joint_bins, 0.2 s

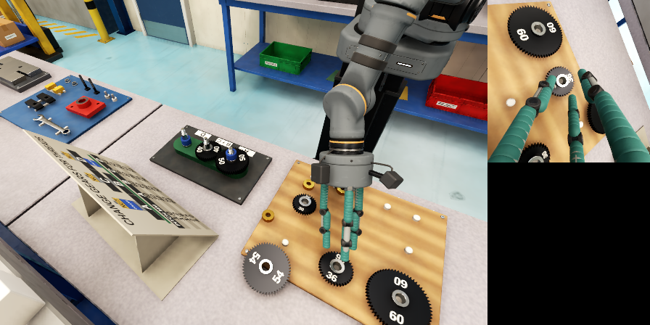R joints -64 77 58 97 91 32 -52, 666 162 913, 53 35 -77, 70 34 63, 48. Torso joints 840. Base. Camera 947 140 1436, -52 -41 -75, -58 81 -5

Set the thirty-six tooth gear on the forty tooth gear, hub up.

122 132 139 117 130 128 111 95 128 128 128 128
